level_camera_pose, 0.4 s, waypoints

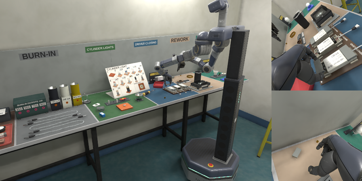R 482 615 2253, -23 97 10, 40 0 92, 37, tips 15 11 124, 15 82 126, 7 44 74, -10 40 66, -22 39 60. L 309 671 1906, 3 100 3, -87 4 -49, 24, tips 15 -19 124, 15 -73 125, 7 -45 63, -10 -43 56, -22 -42 51. Base. Camera 733, -1 36 93, 100 3 0
R620654813477597510540500592037t500500500i500500500m500500500r500500500l500500500 L577668727503600503413504451024t500500500i500500500m500500500r500500500l500500500 B500500500

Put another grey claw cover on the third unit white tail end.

Rt500501500l501500499 L577671727503600503413504451010t501483496i503516497r500501500
